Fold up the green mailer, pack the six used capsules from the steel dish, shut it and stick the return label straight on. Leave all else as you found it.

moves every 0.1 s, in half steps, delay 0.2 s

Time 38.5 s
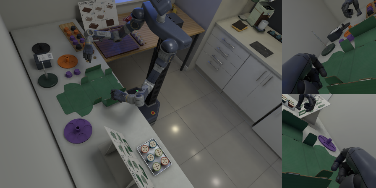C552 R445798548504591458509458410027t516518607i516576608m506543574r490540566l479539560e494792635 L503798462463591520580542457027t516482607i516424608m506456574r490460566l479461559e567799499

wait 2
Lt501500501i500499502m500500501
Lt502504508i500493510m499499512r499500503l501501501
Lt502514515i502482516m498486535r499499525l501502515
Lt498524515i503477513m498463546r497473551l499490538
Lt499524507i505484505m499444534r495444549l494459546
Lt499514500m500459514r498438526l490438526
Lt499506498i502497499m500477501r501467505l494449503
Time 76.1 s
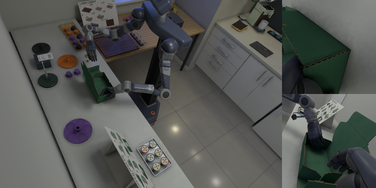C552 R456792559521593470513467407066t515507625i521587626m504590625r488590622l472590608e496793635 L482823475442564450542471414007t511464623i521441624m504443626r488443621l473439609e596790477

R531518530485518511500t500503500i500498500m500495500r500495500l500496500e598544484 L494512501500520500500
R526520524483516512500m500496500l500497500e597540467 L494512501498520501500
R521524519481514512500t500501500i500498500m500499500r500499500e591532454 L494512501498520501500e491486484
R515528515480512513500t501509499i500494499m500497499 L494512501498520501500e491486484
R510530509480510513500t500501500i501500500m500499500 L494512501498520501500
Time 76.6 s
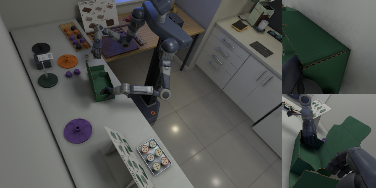C552 R463797566503588453500453412048t515515625i521578626m504579625r488579622l472581609e523804629 L481824476435565460527471408007t510464623i521441624m504443626r488443621l473439609e594785472

R506532504480506513500 L494510501498516501500
R500534500477504512500i500503500 L496510500499510503500t500490497i500506498m500503498l500501500
R494536496477502512500
R492536492478500514500
R492538491476500515500
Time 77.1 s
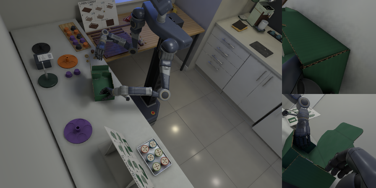C552 R464805567489576435501435424046t515516625i521578625m504578625r488578622l472580609e538807615 L480824476430564469516471406007t511465623i521441624m504444625r488443621l473440609e593783470

R493538488475500513500
R496538480479500511500
R500534465484500509500
R502526460490500507500
R502514475495500504500 Lt499489496m500501500
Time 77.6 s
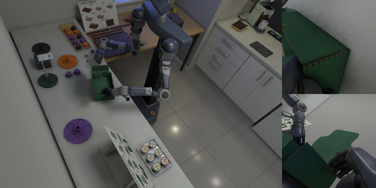C552 R462815562480558421510421440047t515516625i521578625m504578625r488578622l472580609e541807612 L480824476430565468516471406007t511465623i521441624m504444625r488443621l473440609e592783470

R501504493498500501500
hold
hold
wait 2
R503498501
R503496503
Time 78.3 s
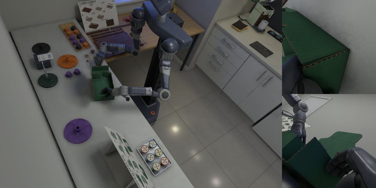C552 R462817558479554419512419443047t515516625i521578625m504578625r488578622l472580609e541806612 L480824476430564468516471406007t511464623i521441624m504444625r488443621l473440609e593783470

R502496504
hold
hold
hold
R498506479500498500500
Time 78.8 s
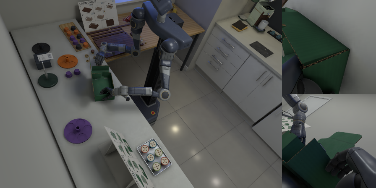C552 R463817558479554419512419443047t515516625i521578625m504578625r488578622l472580609e541806611 L480824476430564468516471406007t511464623i521441624m504444625r488443621l473440609e592783470

R496514460
R495518454500498500500
R494514457501498502500
R497494468501498502500
R502474480
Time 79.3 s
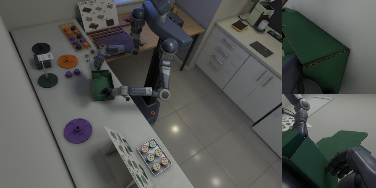C552 R461820549481554418513419443047t515516625i521578625m504578625r488578622l472580609e539807615 L480824476430564468516471406007t511464623i521441624m504444625r488443621l473440609e592783470

R505462481503500501500
R508462473504500500500i501500501
R509466466505500502500 Li500507498m501500500
R511474460508500503500
R511482456514500503500t500502500
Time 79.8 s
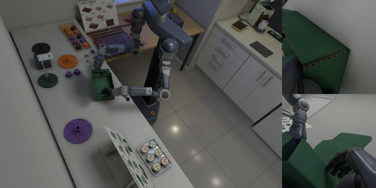C552 R463811542480557420514421440048t515514625i521578626m504578625r488578622l472580609e539807615 L480824476430564468516471406007t511464623i521441624m504444625r488443621l473440609e593783470

R511490454521500504500
R511498456528500505500t501504500
R511502460532500508500
R507502471525502509500
R504504483520502507500t502503500e472498521
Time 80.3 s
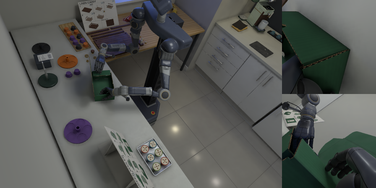C552 R465810531478573435518438424048t514515625i522578626m504578625r488578622l472580609e534807619 L480824476430564468516471406007t511465623i521441624m505444625r488443621l473440609e593783470

R502504490517500504500e469498520
R501506491519500505500t502502499i499500499e468496516
R504510489527500506500e457492516
R504514489531500506500
R502514490534500507500t502501500
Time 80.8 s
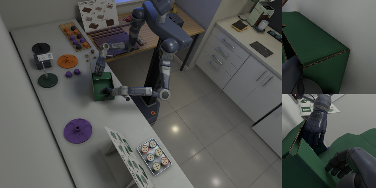C552 R466812528473583452520456412046t515517624i521578625m504578625r488578622l472580609e524805624 L480824476430564468516471406007t511465623i521441624m505444625r488443621l473440609e592783470

R503512492531500506500
R502508495518500505500 Lm499500501
Rt501501501
R500500500500500500500
Lt501489497i500505498m500504497
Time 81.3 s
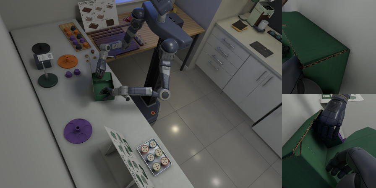C552 R466814527468590470522477405047t516516624i521578625m504578625r488578622l472580609e513803625 L480824476430564468516471406007t511465623i521441624m504443626r488443621l473440609e593783470

Rt500501500
Rm500496500r500496500l500495500 Lt500489497i500506498m500502499
R500502500503500501500t499501500m500495500r500495500
R501504502507500501500m500495500r500495500l500495500
R501506502514500503500t499500500m500495500r500494500l500495500
R501510502518500505500t500508499i500497500m500499499r500497500l500497500
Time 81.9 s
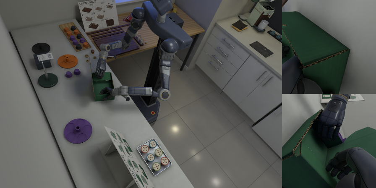C552 R466814527468591472522478405045t515516625i521578625m504574625r488574622l472576609e511802625 L480824476430564468516471406007t511464623i521441624m504444625r488443621l473440609e593783470

R499512503515500509500m500499499
R500512504509500511500t501509499i500496500m500499500r500499500l500499500
R502512506502502514500t501507499i500495500m500496500r500498500l500498500 Lm500501500
R502512506499502518500t501507499i500494499m500495499
R502510506498502520500t501507499i500493499m500494499r500497500l500497500
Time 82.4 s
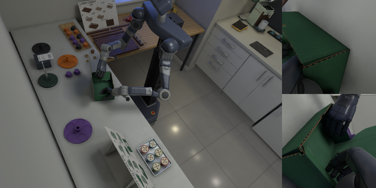C552 R466817529461590482523491403036t515522624i521576625m504571625r488570622l472572609e511802625 L480824476430564468516471406007t511464623i521441624m504444625r488443621l473440609e593783470

R501510508496502521500t500506499i500493499m500494499
R501508508496502521500t500506499i500493499m500495499r500497500l501497500
R501508506501502522500t500507499i500493499m500494499r500497500
R501506506502502521500t501507499i500492499l500498500
R501502506502500521500t501507499i500491499m501493498r500498500l500498500
